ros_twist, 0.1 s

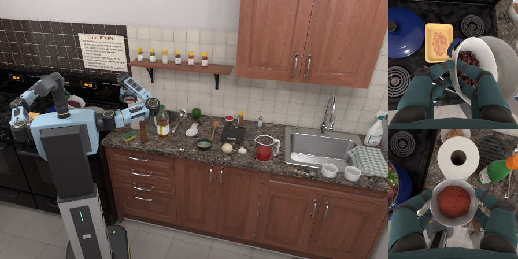R 470 -371 279, 41 -11 -91, -25 -97 0, 70, tips 19 -41 131, 19 45 131, -19 44 131, -19 -42 131. L 693 89 245, 39 -35 -85, -54 -84 10, 0, tips 18 8 130, 19 -5 129, -19 -8 129, -19 6 130. Base. Camera -1511 -342 1161, 83 -22 -51, -25 -97 0

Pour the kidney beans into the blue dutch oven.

right_twist: {linear: {x: 0.001, y: -0.003, z: -0.001}, angular: {x: 0.00, y: 0.00, z: 0.00}}
right_gripper: {position: 0.055}
right_thumb: {thumb_x: 0.000, thumb_y: 0.000, thumb_z: 0.000}
right_index: {index_x: 0.000, index_y: 0.000, index_z: 0.000}
right_middle: {middle_x: 0.000, middle_y: 0.000, middle_z: 0.000}
right_ring: {ring_x: 0.000, ring_y: 0.000, ring_z: 0.000}
left_twist: {linear: {x: 0.011, y: -0.068, z: 0.010}, angular: {x: 0.70, y: -0.34, z: -0.40}}
left_gripper: {position: 0.000}
left_thumb: {thumb_x: 0.000, thumb_y: 0.000, thumb_z: 0.000}
left_index: {index_x: 0.000, index_y: 0.000, index_z: 0.000}
left_middle: {middle_x: 0.000, middle_y: 0.000, middle_z: 0.000}
left_ring: {ring_x: 0.000, ring_y: 0.000, ring_z: 0.000}
cmd_vel: {linear: {x: 0.000, y: 0.000}, angular: {z: 0.00}}
